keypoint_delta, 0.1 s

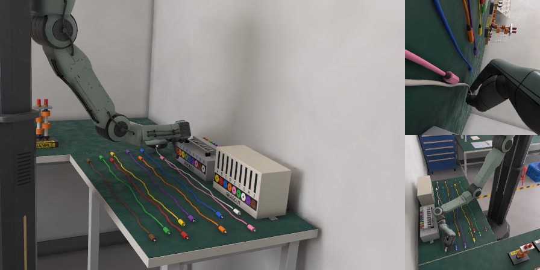R -156 635 2140, 6 53 85, -99 -4 9, 0, tips 19 44 148, 21 69 150, 8 53 82, -13 48 73. Base. Camera 663, 2 26 97, 100 -8 0

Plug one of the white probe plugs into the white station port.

R506469487501502500501503499t501505499i501492498m500500496r500501497 B500500500
